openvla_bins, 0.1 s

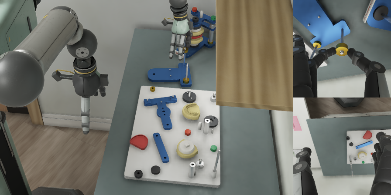R -161 34 1179, 0 72 70, 9 -69 72, 126, tips 0 -75 145, 23 74 147, 0 74 147, -23 74 147. L 171 -223 1810, 18 79 59, 57 -57 59, 21, tips 0 19 145, 23 -84 143, 0 -19 146, -23 -80 145. Base. Camera 1223, 0 -72 -70

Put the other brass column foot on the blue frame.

128 128 128 128 128 128 255 128 128 128 128 128 128 128 128 128 128 128 128 128 129 129 128 128 128 11 128 128 128 128 128 128 128 128 128 128 128 128 128 128 128
